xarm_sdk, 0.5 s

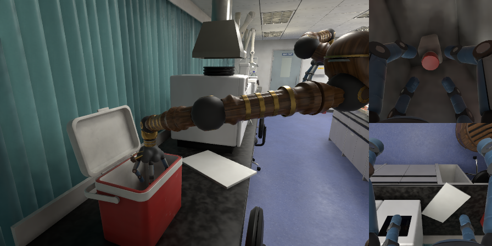R 573 -365 630, 0 0 -100, 0 100 0, 195, tips 0 -110 179, 109 0 179, 0 109 179, -109 0 179. L 621 752 193, 0 0 -100, 26 97 0, 74, tips 0 47 179, 46 0 179, 0 -46 179, -47 0 179. Camera -305 993 737, 88 -40 -26, -42 -91 0
right.set_servo_cartesian([573.1, -365.3, 630.1, -179.9, -0.1, -180.0])
right.set_gripper_position(850)
right.move_thumb(0.0, -109.6, 178.9)
right.move_index(109.4, 0.0, 179.0)
right.move_middle(0.0, 109.4, 179.0)
right.move_ring(-109.4, 0.0, 179.0)
left.set_servo_cartesian([620.7, 752.1, 193.1, 179.8, -0.2, 165.0])
left.set_gripper_position(321)
left.move_thumb(0.0, 46.8, 178.9)
left.move_index(46.4, 0.0, 178.8)
left.move_middle(0.0, -46.5, 178.8)
left.move_ring(-46.6, -0.2, 178.8)

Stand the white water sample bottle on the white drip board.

right.set_servo_cartesian([573.2, -364.9, 630.1, -179.9, -0.1, -180.0])
left.set_servo_cartesian([621.1, 751.0, 163.0, 179.8, -0.2, 165.0])
left.set_gripper_position(190)
left.move_thumb(0.0, 29.5, 179.0)
left.move_index(30.1, 0.0, 179.0)
left.move_middle(0.0, -30.6, 179.0)
left.move_ring(-30.7, -0.2, 178.9)
